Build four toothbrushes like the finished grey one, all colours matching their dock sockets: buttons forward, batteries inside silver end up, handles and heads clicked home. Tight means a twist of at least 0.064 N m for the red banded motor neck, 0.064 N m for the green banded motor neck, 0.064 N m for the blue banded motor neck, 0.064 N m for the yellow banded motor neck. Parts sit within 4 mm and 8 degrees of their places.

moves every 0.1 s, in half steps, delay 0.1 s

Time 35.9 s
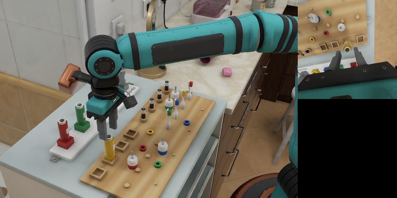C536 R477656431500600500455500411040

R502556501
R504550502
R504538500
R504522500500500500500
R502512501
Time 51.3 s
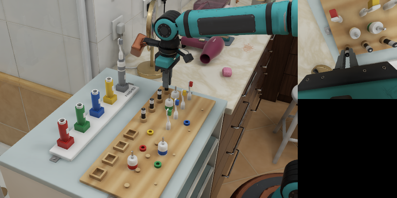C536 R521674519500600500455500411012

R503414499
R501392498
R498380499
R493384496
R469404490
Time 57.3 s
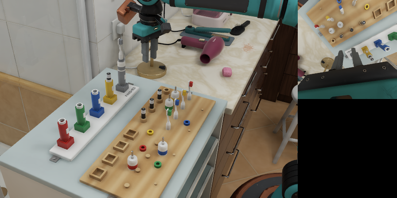C536 R507640505499600500429500429026

R529580502
R509600500498500499500
R503606499
R501590498
R504568497
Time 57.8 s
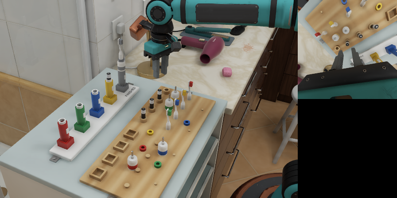C536 R514657506500600499427500431026

R503540499
R503518499
hold
hold
hold
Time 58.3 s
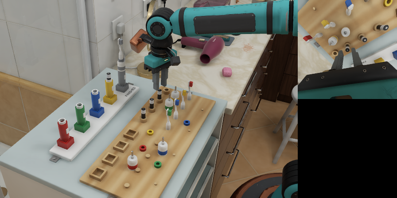C536 R514667505500600499427500431026

R502512501
R502528501
R500536500
R501532498
R501520498
R503512499
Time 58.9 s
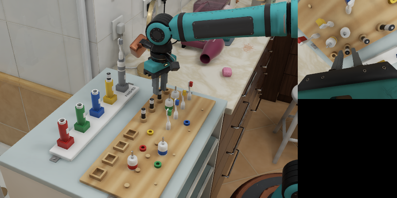C536 R514673505500600499427500431026

hold
hold
R503498499
R503498499502500501474
hold
hold
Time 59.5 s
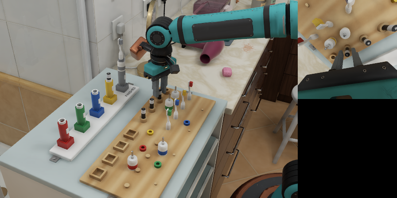C536 R514675505500600500427500431026

hold
hold
hold
hold
hold
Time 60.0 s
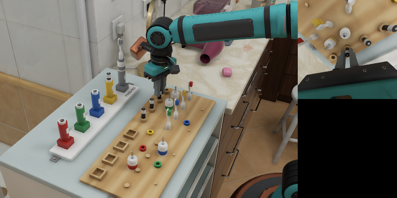C536 R514675505500600500427500431013

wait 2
R502478501
R502452501
R503418499
R503396499
R501380498
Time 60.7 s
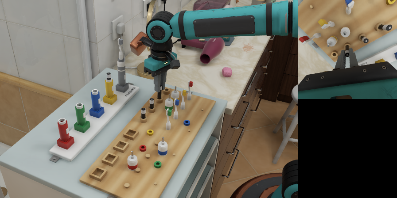C536 R514668505500600500427500431012

R498376499
R483382493
R462394486
R432418474
R409444466
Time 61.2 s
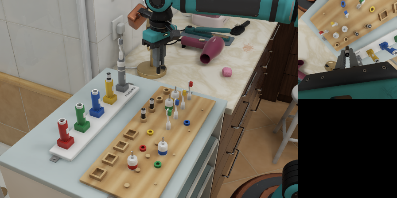C536 R511642504499600500427500431012

R392474460
R387494457
R387512457
R387522457
R390530459
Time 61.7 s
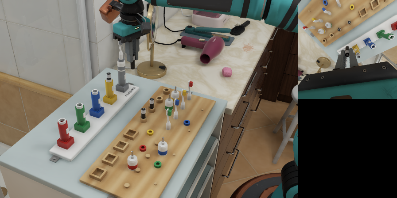C536 R489636496500600501428500431012

R392536460
R402540463
R415540467
R442536477
R468530487
